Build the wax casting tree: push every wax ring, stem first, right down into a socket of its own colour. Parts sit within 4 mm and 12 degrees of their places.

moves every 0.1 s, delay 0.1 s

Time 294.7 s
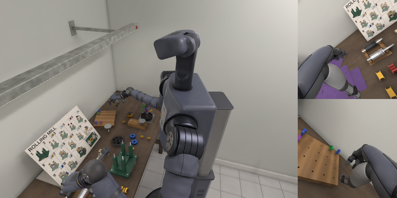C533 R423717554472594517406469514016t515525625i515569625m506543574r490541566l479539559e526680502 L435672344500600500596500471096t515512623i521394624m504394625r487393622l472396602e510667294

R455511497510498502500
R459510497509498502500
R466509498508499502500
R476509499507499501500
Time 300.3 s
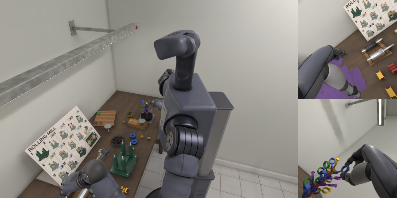C533 R508701538445533577455411506008t515531625i515564626m506544567r491541560l479541554e597658462 L435672344500600500596500471096t515512623i521394624m504394625r487393622l472396602e510667294

hold
R500500499500500500500
hold
hold
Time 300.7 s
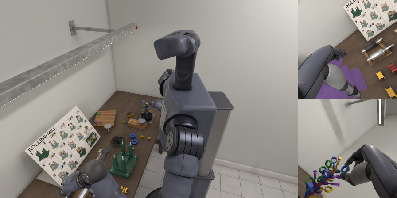C533 R507702538445532577456411506008t515531625i515564626m506544567r491541560l479541554e595660462 L435672344500600500596500471096t515512623i521394624m504394625r487393622l472396602e510667294

R499503502497503502500e498503500
R498506503495506504500e495506500
R496506502497505504500e494506501
R496505503
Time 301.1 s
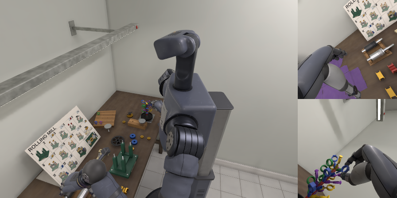C533 R507703539448534579459409512008t515531625i515564626m506544567r491541560l479541554e594661462 L435672344500600500596500471096t515512623i521394624m504394625r487393622l472396602e510667294

R496504503
R497505503
R497505503
R497504503t499509497r499501499
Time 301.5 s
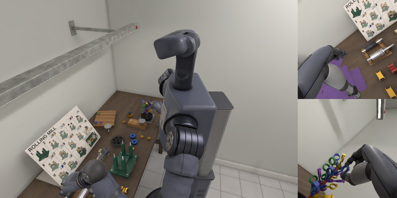C533 R505705540449533579460409513008t515531625i515564626m506544567r491541560l479541554e592663463 L435672344500600500596500471096t515512623i521394624m504394625r487393622l472396602e510667294

R498502502
hold
R500500500
hold
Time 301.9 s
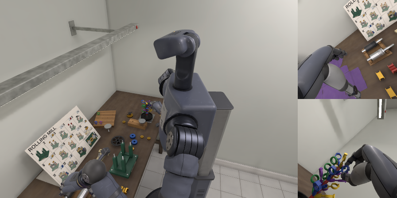C533 R504706541449533579460409512008t514531625i515564626m506544567r490542559l479541554e591665464 L435673344500600500596500471096t515512623i521394624m504394625r487393622l472396602e510667294

Rt501506499i501493499
Rt500502500i500498500
Rt500499500i500501500
Rt500498500i500502500
Rt500497499i500503499
